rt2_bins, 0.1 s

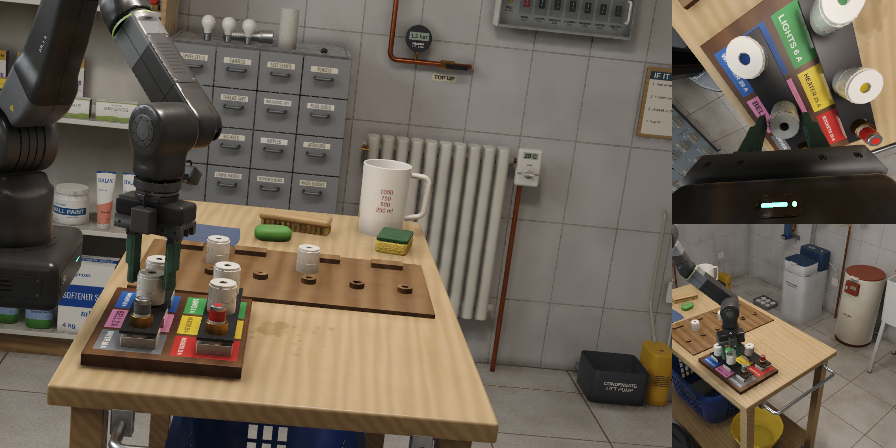R 349 -360 939, 0 0 -100, 92 -40 0, 50. Base. Camera 502 -1957 1447, 7 97 -24, 99 -4 10

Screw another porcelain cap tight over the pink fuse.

0 128 128 128 128 128 128 185 128 128 128
